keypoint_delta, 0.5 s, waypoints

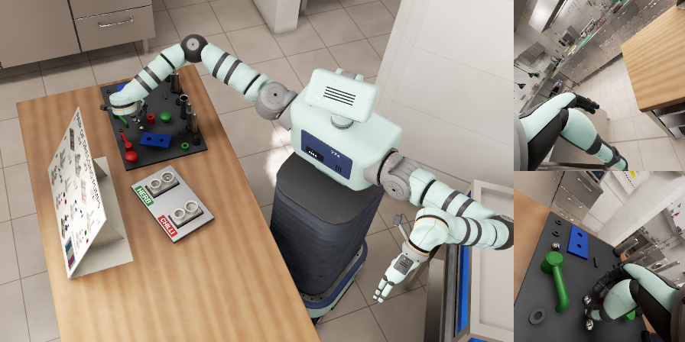R -329 1504 1320, 0 100 0, 31 0 95, 24, tips 12 21 105, 18 57 105, 3 57 105. L 406 1278 597, 0 100 0, 62 0 79, 81, tips 13 10 103, 18 -89 104, 3 -90 105. Base. Camera 1544, 5 81 59, 100 -6 0

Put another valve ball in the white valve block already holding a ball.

R500520501499499495501499504t500500500i500500500m500500500 L501500500 B500500500
